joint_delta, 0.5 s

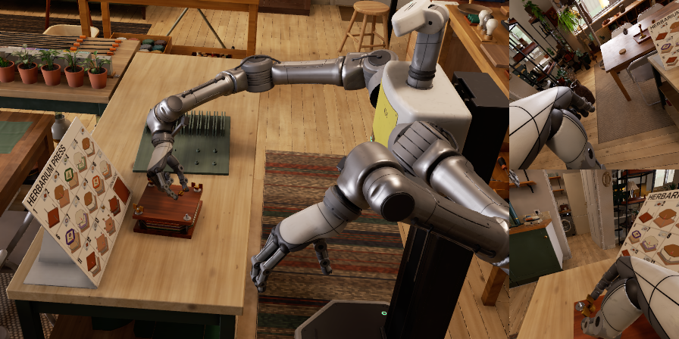R joints 72 34 -67 68 128 -59 -12, 668 8 121, -57 36 -74, 55 84 -1, 20, tips 14 24 134, 17 72 135, 7 48 71, -11 46 64. L joints 127 130 -102 99 -87 80 -172, 403 615 408, 0 -1 -100, -97 -26 0, 104, tips 9 10 133, 25 -112 135, 6 -113 135, -11 -113 131. Torso joints 728. Base. Camera 507 1358 1107, -3 -83 -55, -100 0 6

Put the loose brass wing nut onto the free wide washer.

R447481530455529517517485t500508499i501493499m500500500r500500499 L500500500499500500499500 B500500500
